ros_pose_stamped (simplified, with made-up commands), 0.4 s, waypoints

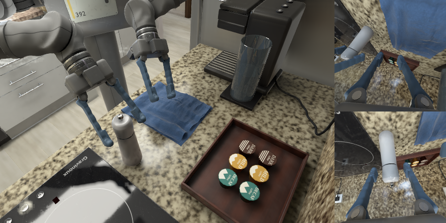R 646 -52 135, 66 26 -71, -37 93 0, 82. L 550 87 110, 73 -8 -68, -17 94 -30, 44. Camera 987 -74 521, -65 26 -72, 41 91 -4
right_pose: {position: {x: 0.6459, y: -0.0516, z: 0.1347}, orientation: {x: -0.175, y: 0.907, z: 0.071, w: 0.376}}
right_gripper: {position: 0.0820}
left_pose: {position: {x: 0.5500, y: 0.0873, z: 0.1098}, orientation: {x: -0.140, y: 0.905, z: -0.106, w: 0.387}}
left_gripper: {position: 0.0443}

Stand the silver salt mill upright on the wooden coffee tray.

right_pose: {position: {x: 0.6458, y: -0.0515, z: 0.1356}, orientation: {x: -0.175, y: 0.907, z: 0.071, w: 0.375}}
right_gripper: {position: 0.0239}
left_pose: {position: {x: 0.5499, y: 0.0874, z: 0.1097}, orientation: {x: -0.140, y: 0.905, z: -0.106, w: 0.387}}
